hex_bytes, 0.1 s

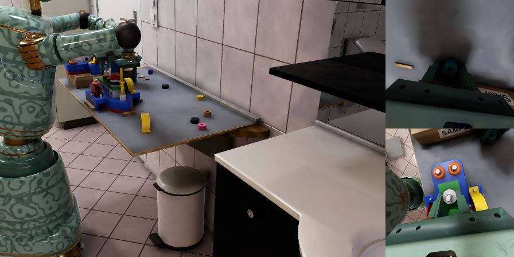R -380 429 1590, -20 93 32, 85 0 53, 29. L -320 542 1825, 0 100 0, -84 0 -54, 50. Base. Camera 1331, 1 40 91, 100 -2 0

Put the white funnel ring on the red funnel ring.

7FE8068018008008008AC7FA8047FB800800800BE9800800800
